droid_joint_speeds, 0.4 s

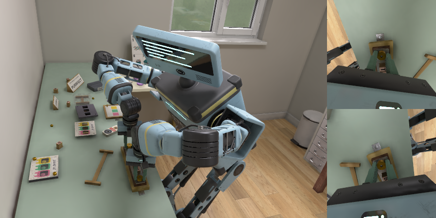R joints 138 30 -110 134 -87 72 -150, 339 -104 47, -1 0 -100, -94 33 1, 23. L joints 147 28 -120 127 -81 64 149, 384 109 50, 0 0 -100, 85 -52 0, 23. Torso joints 342. Base. Camera 754 797 803, -48 -73 -48, -86 49 10

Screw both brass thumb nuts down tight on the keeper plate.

[0.03, -0.01, -0.03, 0.00, 0.01, -0.03, 2.20, 0.84, -0.13, 0.06, 0.14, 0.00, -0.07, 0.13, -2.17, 0.84, 0.000, 0.000, 0.000, 0.000]
